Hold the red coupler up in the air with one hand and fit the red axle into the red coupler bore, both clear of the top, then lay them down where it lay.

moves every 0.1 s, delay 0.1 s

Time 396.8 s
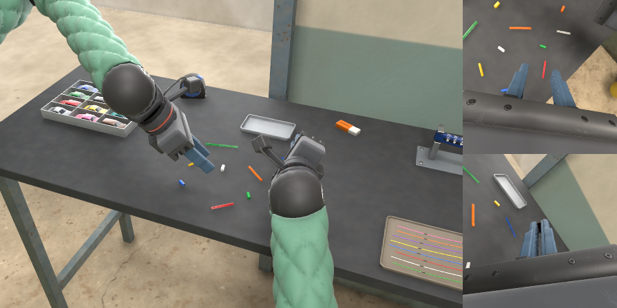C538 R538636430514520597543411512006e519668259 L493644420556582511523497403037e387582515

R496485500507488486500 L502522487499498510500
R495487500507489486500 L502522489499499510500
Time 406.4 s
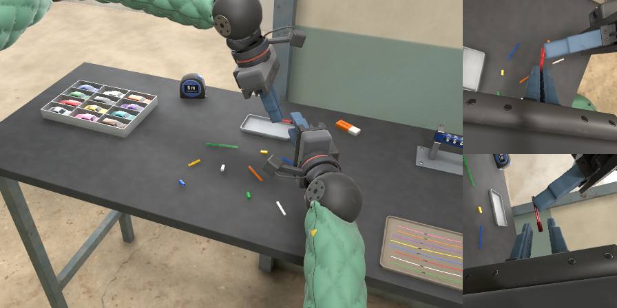C538 R535626431483500599500400500026e520666260 L528626433537592490472501404003e402577508

R503499478500500500511 L500501497e506502498
R505499469 L502509492e511503496
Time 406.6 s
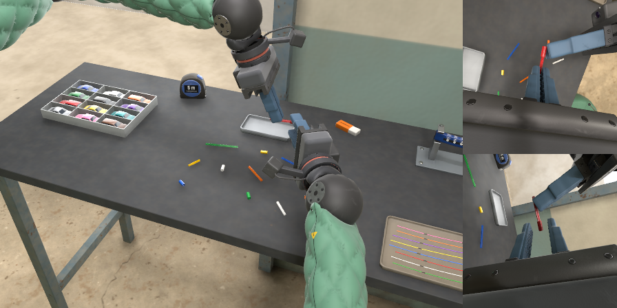C538 R536626429483500599500400500026e520666258 L528626433537592490472501404003e402577508

R505498463500500500511 L504519489e514508496
R506498461 L504531488e514515498
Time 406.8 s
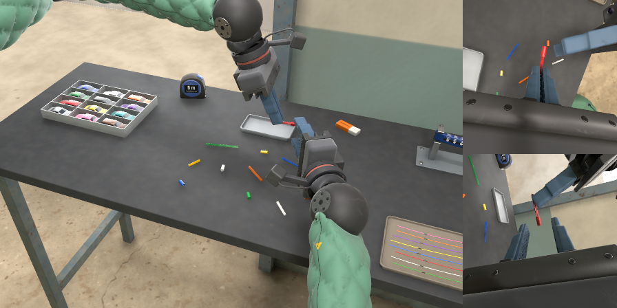C538 R537626423483500599500400500037e518667253 L528627432537592490472501404003e403577508

R505499464500500500511 L503538490e515519498
R505499470 L502542492e515522498
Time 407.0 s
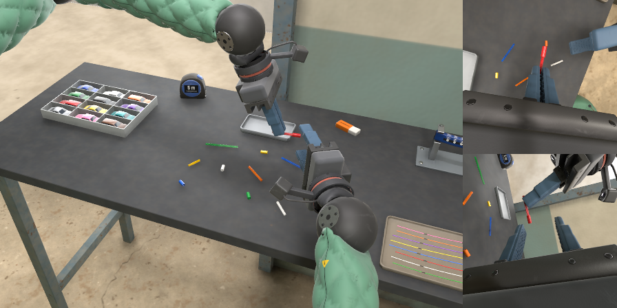C538 R538626415484500599501400500048e517668246 L529634430537592490472501404003e405579507

R503498477501500500511 L502542494499500499500e512522499
R501498485 L501542496e512521498
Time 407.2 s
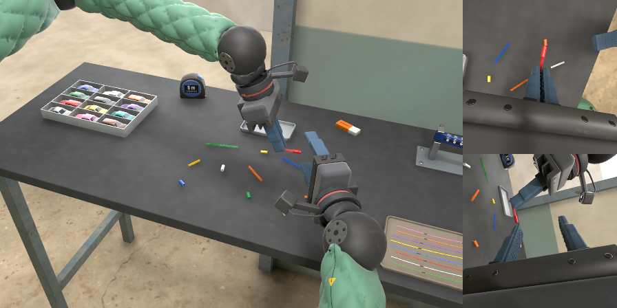C538 R539626408484500599501400500059e515668240 L530643428537592490472501404003e407583507

R500499491 L500539497e511520498
R500498496 L500533497
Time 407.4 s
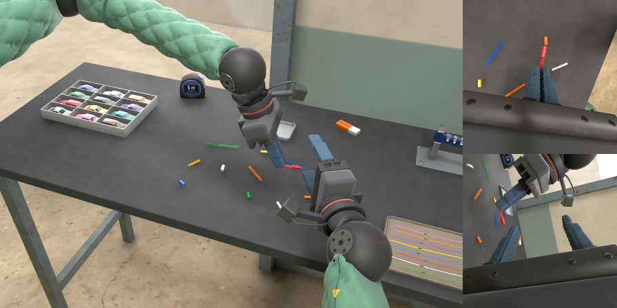C538 R540626404484499599501400499070e513669237 L530652427538592489472500404003e408587507

L499525498
R499498499 L499517499
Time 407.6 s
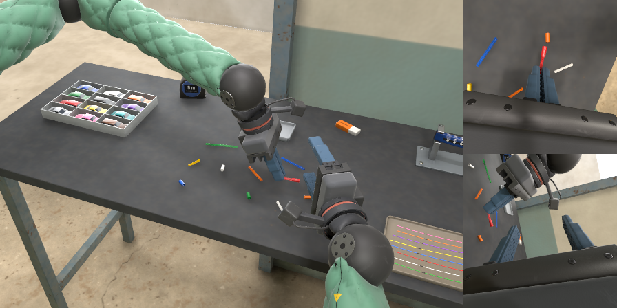C538 R540626403484499599501400499070e513670237 L530658427538592489472500404003e409590507

L499512500
L499508499
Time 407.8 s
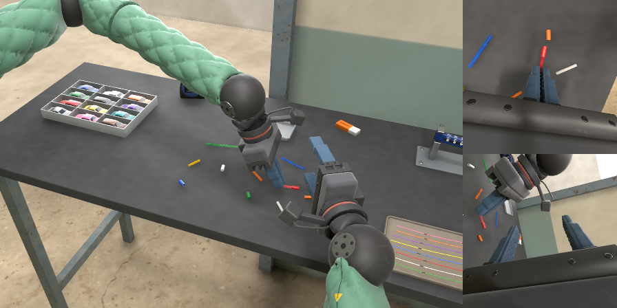C538 R540626403484499599501400499070e513670236 L531664426538592489472500404003e410592507

L499504499
L499502499
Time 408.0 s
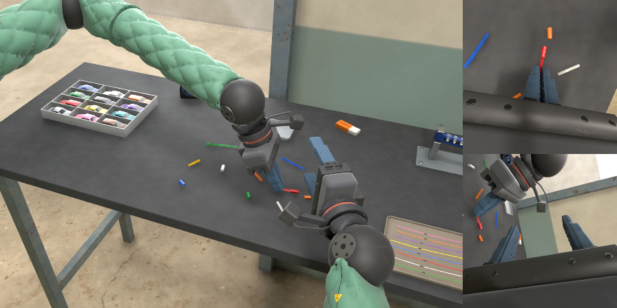C538 R540626403484499599501400499070e513670236 L531666426538592489472500404003e410594507

hold
hold
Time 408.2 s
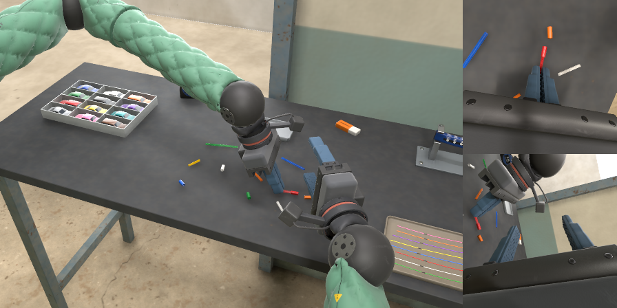C538 R540626403484499599501400499070e513670236 L531667426538592489472500404003e410594507

hold
L499499500500500500514
hold
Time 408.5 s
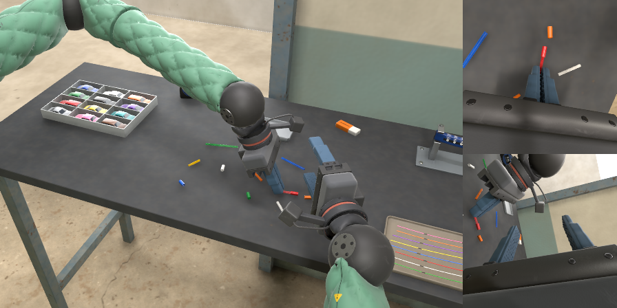C538 R540626403484499599501400499070e513670237 L530667426538592489472500404003e410594507

hold
hold
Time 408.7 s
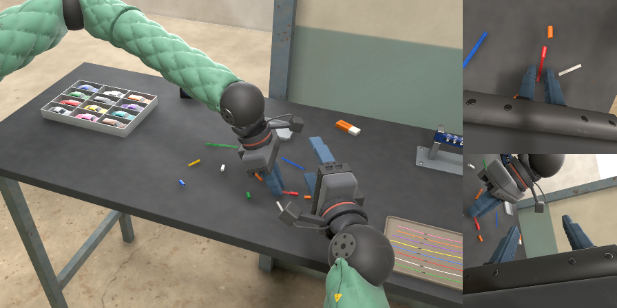C538 R540626403484499599501400499070e513670237 L530667426538592489472500404017e410594508

L499494500
L499485500
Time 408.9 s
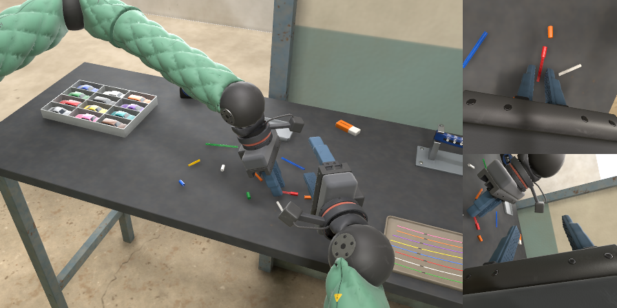C538 R540626403484499599501400499070e513670237 L530667426538592489472500404017e410594508

L499474500500500500507e503490497
L497463500e500486498
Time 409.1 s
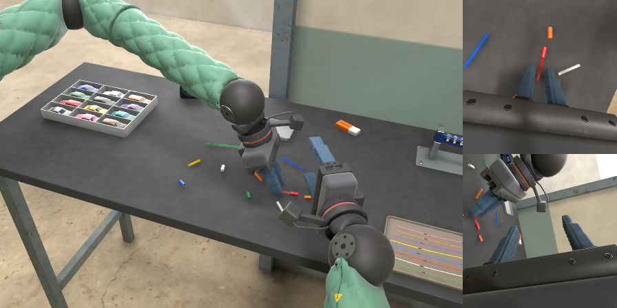C538 R540626403484499599501400499070e513670237 L530665426538592489472500404017e410593508

L496456500500500500522e497483499
L494455500e496484499
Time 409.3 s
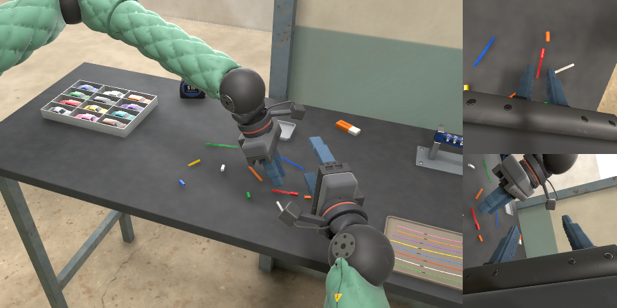C538 R540626403484499599501400499070e513670236 L530658427538592489472500404024e409589508

L494456501500500500516e497484498
L495463502
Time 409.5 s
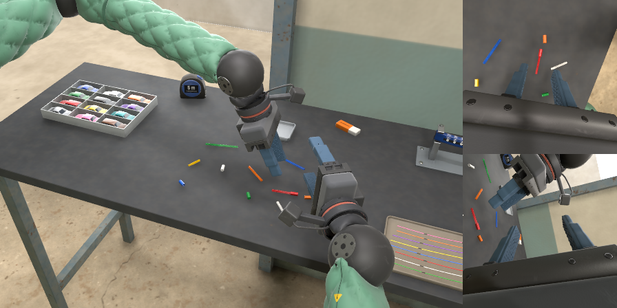C538 R540626403484499599501400499070e513670236 L529651427538592489472500404039e407585508

L496473501500500500515
L497481500
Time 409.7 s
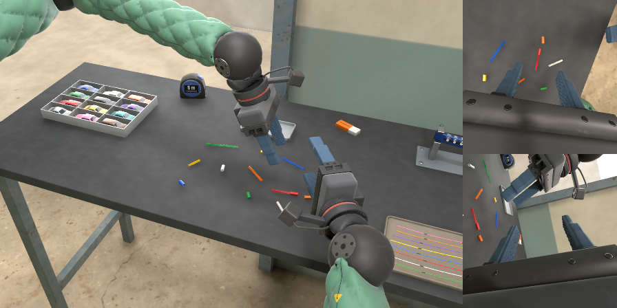C538 R540626403484499599501400499070e513670236 L528641427538592489472500404055e405582508

L497488500
L498493500
